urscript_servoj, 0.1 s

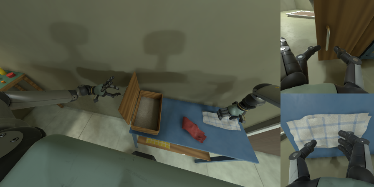R joints 87 50 -122 54 -60 18 9, 569 -543 58, -1 0 -100, 0 100 0, 59, tips 0 -39 145, 23 38 146, 0 38 146, -23 38 146. L joints 64 76 -108 94 27 62 71, 482 260 245, 19 -98 0, 0 -1 -100, 34, tips 0 27 145, 23 -103 129, 0 -25 146, -23 -102 129. Torso joints 788. Base. Camera 129 17 728, 60 14 -79, 23 -97 0
servoj([1.5126, 0.8735, -2.1296, 0.9339, -1.0465, 0.3154, 0.1520]) # right
rq_move(135) # right
set_thumb([0.000, -0.039, 0.145]) # right
set_index([0.023, 0.038, 0.146]) # right
set_middle([0.000, 0.038, 0.146]) # right
set_ring([-0.023, 0.038, 0.146]) # right
servoj([1.1106, 1.3232, -1.8916, 1.6363, 0.4712, 1.0896, 1.2429]) # left
rq_move(186) # left
set_thumb([0.000, 0.027, 0.145]) # left
set_index([0.023, -0.103, 0.129]) # left
set_middle([0.000, -0.025, 0.146]) # left
set_ring([-0.023, -0.102, 0.129]) # left
set_torso([0.788])
set_base([0.000, 0.000, 0.0000])

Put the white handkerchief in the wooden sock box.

servoj([1.4740, 0.8415, -2.1725, 0.8987, -0.9745, 0.3464, 0.1804]) # right
set_index([0.023, 0.038, 0.147]) # right
set_middle([0.000, 0.038, 0.147]) # right
set_ring([-0.023, 0.038, 0.147]) # right
servoj([1.1114, 1.3249, -1.8921, 1.6383, 0.4707, 1.0900, 1.2421]) # left
set_index([0.023, -0.102, 0.129]) # left
set_base([0.000, 0.000, 0.0002])
